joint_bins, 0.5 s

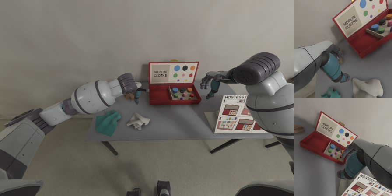R joints 28 53 -3 134 45 -97 38, 541 -346 333, 3 0 -100, 100 -6 3, 59, tips 21 18 153, 30 98 155, 5 98 155. L joints 62 40 -64 121 30 -87 64, 617 68 198, 0 0 -100, -100 7 0, 70, tips 21 -13 153, 30 -103 154, 6 -103 154. Torso joints 553. Base. Head 0 48. Camera 128 0 732, 67 0 -74, 0 -100 0

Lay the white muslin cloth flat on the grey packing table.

128 128 128 128 128 128 128 128 128 128 128 128 128 128 128 128 128 128 128 128 128 128 128 128 150 128 128 128 128 128 128 128 128 128 128 125 176 128 128 128
